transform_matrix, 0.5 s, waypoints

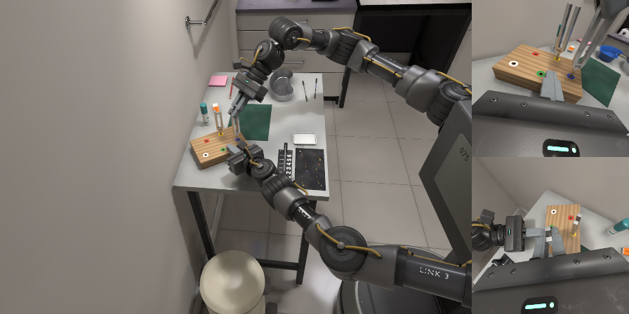R 672 -358 160, 57 45 -69, 63 -77 1, 9. L 690 -309 48, 57 -79 -24, -81 -59 0, 0. Camera 579 449 804, 9 -68 -72, -100 -4 -8
right matrix: 0.527 0.635 0.565 0.672 0.444 -0.773 0.454 -0.358 0.725 0.012 -0.689 0.160; gripper: 0.009
left matrix: 0.140 -0.809 0.571 0.690 -0.191 -0.587 -0.787 -0.309 0.972 0.001 -0.236 0.048; gripper: 0.000

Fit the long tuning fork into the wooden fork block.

right matrix: 0.528 0.635 0.564 0.673 0.443 -0.772 0.455 -0.359 0.725 0.010 -0.689 0.153; gripper: 0.000
left matrix: 0.144 -0.809 0.570 0.691 -0.197 -0.588 -0.785 -0.308 0.970 0.001 -0.244 0.045
